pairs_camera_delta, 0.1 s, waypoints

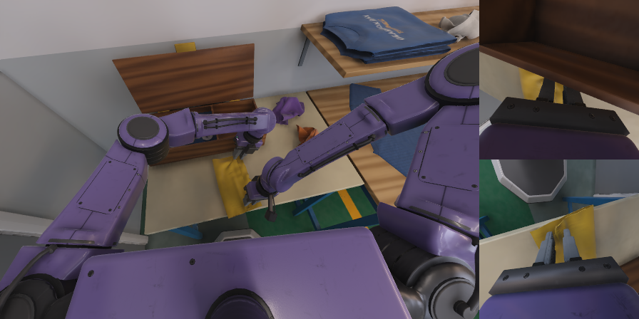R 36 150 585, -33 54 78, -92 1 -40, 20. L -5 -17 680, -38 53 76, 90 2 44, 20. Base. Head -6 60. Camera 608, 0 -50 -87

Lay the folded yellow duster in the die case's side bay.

R: position x=+14 y=-4 z=+0 rotation rx=+1.1 ry=+3.1 rz=-1.8 | L: position x=+12 y=-3 z=-1 rotation rx=+0.5 ry=+2.9 rz=-1.6 | base forward=+0 left=+0 turn_left=+0.0 | head pan=-0.7 tilt=-0.2
